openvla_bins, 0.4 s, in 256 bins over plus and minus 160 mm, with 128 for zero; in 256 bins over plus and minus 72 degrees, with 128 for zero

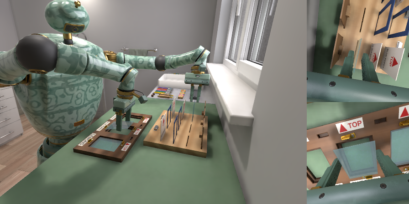R -125 91 725, -12 93 35, -27 31 -91, 75. L 195 -12 811, -12 99 0, -96 -12 27, 18. Base. Camera 377, 2 -94 -34

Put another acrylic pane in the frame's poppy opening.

127 137 132 127 129 128 167 128 139 132 128 128 128 32 128 128 128
